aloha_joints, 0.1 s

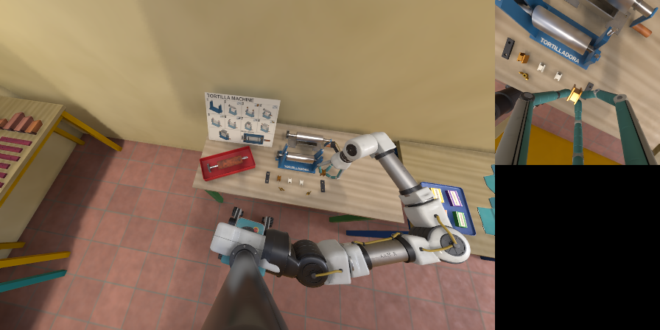R joints 117 67 -109 106 -81 90 -59, 468 -309 181, 0 0 -100, 10 -99 0, 18, tips 0 -22 199, 11 7 198, -8 7 198. Torso joints 319. Base. Camera 82 6 1018, 35 11 -93, 28 -96 -1
[2.041, 1.177, -1.902, 1.852, -1.412, 1.579, -1.025, 0.10, 0.000, -0.022, 0.199, 0.011, 0.007, 0.198, -0.008, 0.007, 0.198, 0.319, 0.000, 0.000, 0.000]

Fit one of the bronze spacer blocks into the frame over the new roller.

[2.085, 1.064, -1.874, 1.684, -1.349, 1.648, -1.080, 0.01, 0.000, -0.013, 0.197, 0.006, 0.003, 0.196, -0.003, 0.002, 0.195, 0.320, 0.000, 0.000, 0.000]
